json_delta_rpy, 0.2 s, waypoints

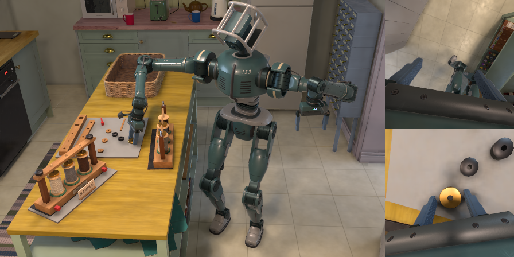R 477 -419 23, 21 -15 -96, -59 -81 0, 57. L 288 442 219, 0 1 -100, 48 -87 -1, 110. Base. Camera 1911 735 1179, -75 -41 -52, -47 88 -3

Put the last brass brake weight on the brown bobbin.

{"right": {"position": {"x": 0.4, "y": -0.6, "z": -2.0}, "rotation": {"roll": 0.1, "pitch": 0.0, "yaw": 0.0}}, "left": {"position": {"x": 0.5, "y": -0.3, "z": -0.2}}, "base": {"forward": 0.1, "left": 0.1, "turn_left": 0.0}}
